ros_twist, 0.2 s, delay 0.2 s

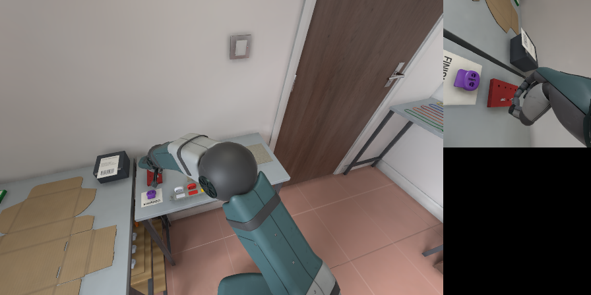R 488 531 52, 35 -8 -94, 23 97 1, 0, tips 18 37 106, 19 52 108, 7 43 68. Base. Head 7 44. Camera 21 184 683, 71 9 -69, 12 -99 0

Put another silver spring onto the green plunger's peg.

twist: {linear: {x: 0.000, y: -0.271, z: 0.027}, angular: {x: 0.03, y: -0.10, z: -0.26}}
gripper: {position: 0.000}
thumb: {thumb_x: 0.000, thumb_y: 0.000, thumb_z: 0.000}
index: {index_x: 0.000, index_y: 0.000, index_z: 0.000}
middle: {middle_x: 0.000, middle_y: 0.000, middle_z: 0.000}
cmd_vel: {linear: {x: 0.000, y: 0.000}, angular: {z: 0.00}}
head: {pan: 0.00, tilt: 0.00}
